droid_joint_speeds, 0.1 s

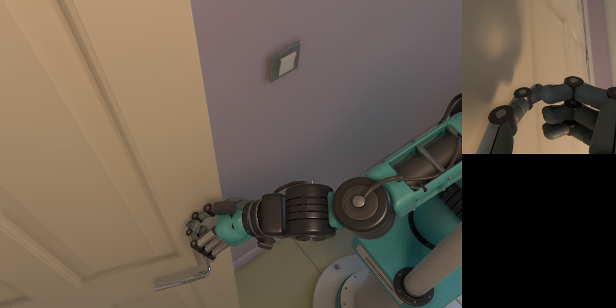R joints -88 17 98 33 12 -73, 205 566 1226, 56 63 -53, -74 67 1, 0, tips 0 0 121, 19 9 91, 0 10 91, -19 9 91. Camera -102 629 1911, 49 -24 -84, -51 -86 -5

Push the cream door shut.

[0.09, 0.02, -0.01, 0.05, -0.03, 0.04, 1.00, 0.000, 0.000, 0.000, 0.000, 0.000, 0.000, 0.000, 0.000, 0.000, 0.000, 0.000, 0.000]
